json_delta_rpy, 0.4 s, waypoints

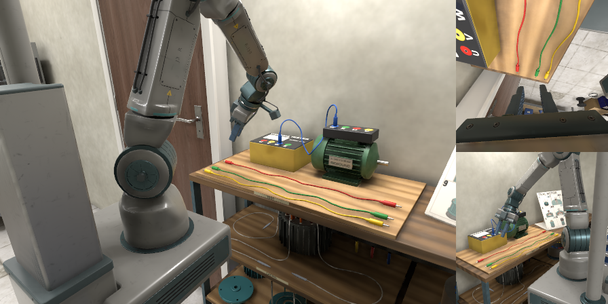R 458 61 153, 9 53 -85, -96 -16 -21, 28. Camera -292 -500 406, 74 59 -31, 61 -79 -6

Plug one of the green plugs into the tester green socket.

{"arm": {"position": {"x": -6.7, "y": 68.0, "z": -98.5}, "rotation": {"roll": 13.3, "pitch": 13.3, "yaw": -11.4}}}
